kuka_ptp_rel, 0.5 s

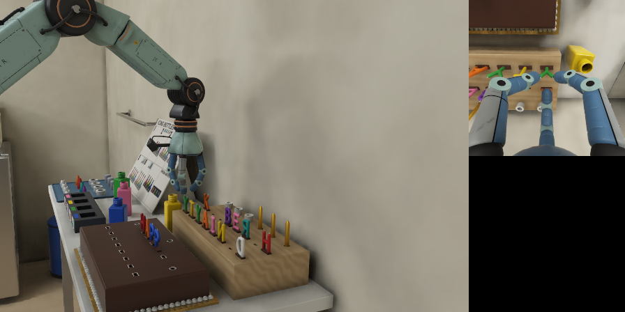R joints -17 39 81 -1 56 -43, 551 174 145, -1 0 -100, 49 87 -1, 26, tips 0 -21 146, 18 11 147, -18 10 146. Torso joints 315. Base. Camera 175 -924 433, 42 89 -17, 91 -42 2

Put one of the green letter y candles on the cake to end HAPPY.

PTP_REL {A1 0.15, A2 3.09, A3 1.37, A4 -0.07, A5 -4.45, A6 -0.02}
GRIP(19.5)
SET_thumb({thumb_x 0.0, thumb_y 5.1, thumb_z 0.0})
SET_index({index_x -5.1, index_y -3.1, index_z 0.0})
SET_middle({middle_x 4.9, middle_y -3.0, middle_z 0.0})
